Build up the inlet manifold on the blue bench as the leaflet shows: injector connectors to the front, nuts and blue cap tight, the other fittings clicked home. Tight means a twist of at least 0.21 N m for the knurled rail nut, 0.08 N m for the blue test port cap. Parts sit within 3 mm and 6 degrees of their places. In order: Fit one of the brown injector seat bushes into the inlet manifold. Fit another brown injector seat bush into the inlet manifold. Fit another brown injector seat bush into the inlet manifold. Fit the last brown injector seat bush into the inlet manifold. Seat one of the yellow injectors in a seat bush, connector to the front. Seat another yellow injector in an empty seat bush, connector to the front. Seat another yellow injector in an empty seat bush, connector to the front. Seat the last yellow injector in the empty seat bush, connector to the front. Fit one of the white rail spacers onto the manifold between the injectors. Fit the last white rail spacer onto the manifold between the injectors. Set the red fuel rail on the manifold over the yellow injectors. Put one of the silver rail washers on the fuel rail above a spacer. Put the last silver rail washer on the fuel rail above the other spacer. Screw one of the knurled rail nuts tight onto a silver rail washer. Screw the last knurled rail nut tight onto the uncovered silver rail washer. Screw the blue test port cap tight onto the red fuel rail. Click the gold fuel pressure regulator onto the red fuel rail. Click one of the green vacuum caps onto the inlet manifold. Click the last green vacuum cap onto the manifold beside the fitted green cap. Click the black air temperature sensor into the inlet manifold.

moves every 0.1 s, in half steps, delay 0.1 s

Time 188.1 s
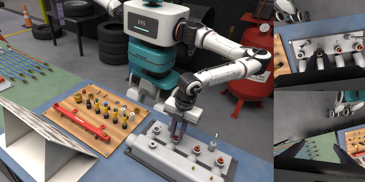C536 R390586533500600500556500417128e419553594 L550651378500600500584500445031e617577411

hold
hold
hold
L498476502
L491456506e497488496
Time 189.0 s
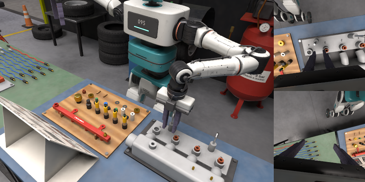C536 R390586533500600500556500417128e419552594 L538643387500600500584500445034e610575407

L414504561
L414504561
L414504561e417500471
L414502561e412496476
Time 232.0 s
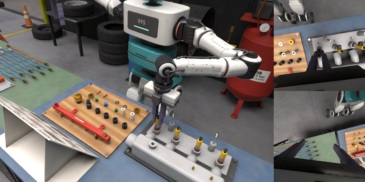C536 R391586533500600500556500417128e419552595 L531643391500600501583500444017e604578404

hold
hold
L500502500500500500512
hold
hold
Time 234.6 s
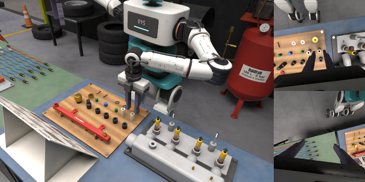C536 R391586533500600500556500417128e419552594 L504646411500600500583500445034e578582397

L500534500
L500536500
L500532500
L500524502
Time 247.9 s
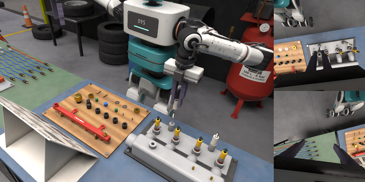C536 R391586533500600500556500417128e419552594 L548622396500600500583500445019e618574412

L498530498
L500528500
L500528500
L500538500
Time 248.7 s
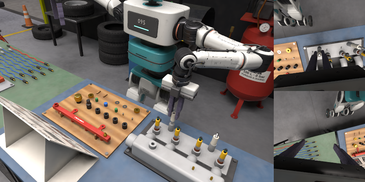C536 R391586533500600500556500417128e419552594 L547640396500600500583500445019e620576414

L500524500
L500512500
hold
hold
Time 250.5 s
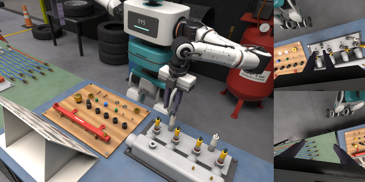C536 R391586533500600500556500417128e419552594 L539627396500600500573500431031e609576406

L417514504500536500500
L417516504500536500500
L417516502500536500500
L417514504498534500500
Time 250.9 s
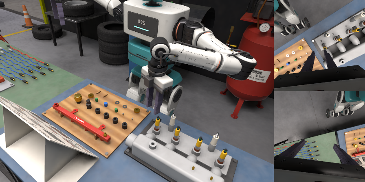C536 R391586533500600500556500417128e419552594 L520630396501600501551500414040e591578399

L417514504498534502500
L417514504500536502500
L417514502500536502500
L417514502498536502500e422496499
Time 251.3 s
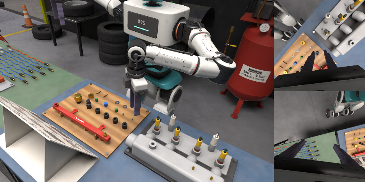C536 R391586533500600500556500417128e419552594 L500633397501600501523501403040e573580397

L417512502498536502500
L417512504498534502500
L417514504498534500500
L417514502498536500500
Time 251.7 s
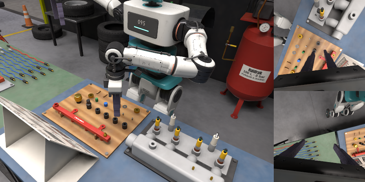C536 R391586533500600500556500417128e419552594 L484636398501600501499501400040e555580399

L417512502498536502500
L417514504500536502500
L417514502498536502500
L417514502498534502500
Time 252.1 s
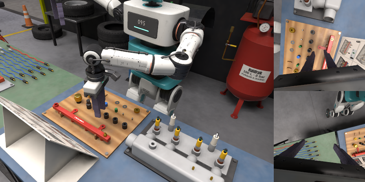C536 R391586533500600500556500417128e419552594 L466639399501600501471501404040e537580405

L417512502498534502500
L421514501498534502500
L441520501498524502500
L465524501498512502500
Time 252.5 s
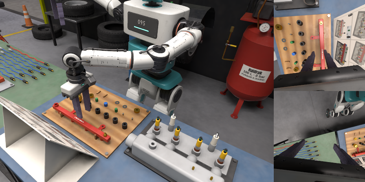C536 R390586533500600500556500417128e419552594 L448642399501600501448501415040e519579417

L483516497498504502500
L495506497
hold
hold
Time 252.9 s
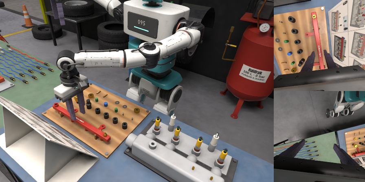C536 R391586533500600500556500417128e419553594 L445645399500600500445500416040e518580419

L498514500
L498528498
L500536498
L502538500
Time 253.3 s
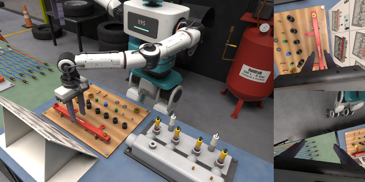C536 R391586533500600500556500417128e419553594 L445649399500600500445500416040e517582420

L500532500
L500524498
L500512500
L500504500
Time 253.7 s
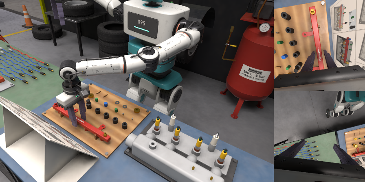C536 R391586533500600500556500417128e419553594 L445656399500600500445500416040e517585420

hold
L500500500500500500460
hold
hold
hold
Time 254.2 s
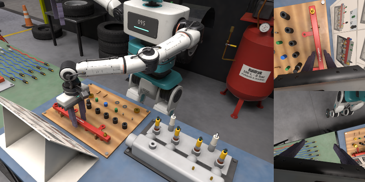C536 R391586533500600500556500417128e419553594 L445656399500600500445500416022e517585420

hold
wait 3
L500476500e501480496
L500452498
L500428498
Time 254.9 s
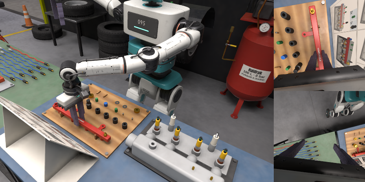C536 R390586533500600500556500417128e419552594 L445653399500600500445500416022e517582420

L508416500
L526408495
L549412489
L574434484
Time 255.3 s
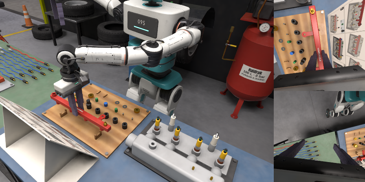C536 R390586533500600500556500417128e419552594 L449635398500600500445500416022e524574413

L593458478e592490439
L605478476e601500444
L607488475e603506454
L608492477e603506464
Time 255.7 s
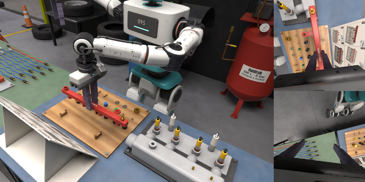C536 R391586533500600500556499417128e419552594 L469627393499600499445499416022e546574401

L608492477e603502472
L609492475e600502481
L607492475e600502489
L607492475
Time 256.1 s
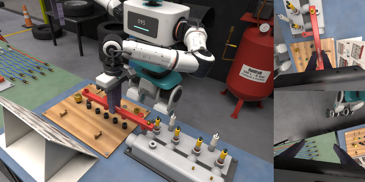C536 R391586533500600500556500417128e419552594 L493625387499600500445499416022e569574397

L607490475
L607490475
L607490475
L605492476
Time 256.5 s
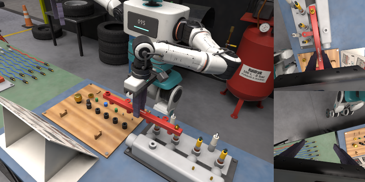C536 R391586533500600500556500417128e419552594 L516623382500600500445500416022e590575399

L605490476
L605490476
L605490476
L603490476
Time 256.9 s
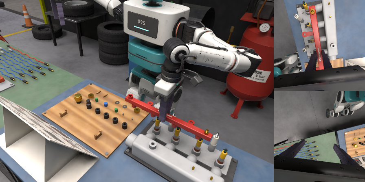C536 R391586533500600500556500417128e419552594 L543622376499600500445500416022e609575406

L596492479
L568504485
L541514490
L517512495500500498500
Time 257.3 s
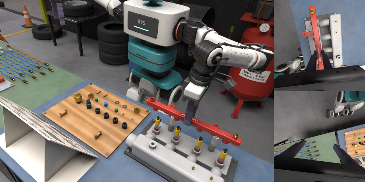C536 R391586533500600500556500417128e419552594 L558622373499600500445500416022e619574413

L504502499
hold
hold
L500512500
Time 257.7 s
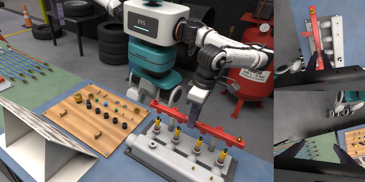C536 R391586533500600500556500417128e419552594 L559623372500600500445500416022e619574413

L500524500
L500526502
L500520500
L500520500
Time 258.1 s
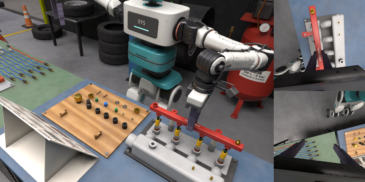C536 R391586533500600500556500417128e419552594 L559629372500600500445500416022e620575414

L500520500
L500518502
L500516502
L500510500
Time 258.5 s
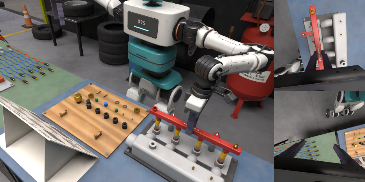C536 R391586533500600500556500417128e419552594 L559634372500600500445500416022e621576414

hold
hold
L500502500500500500511
hold
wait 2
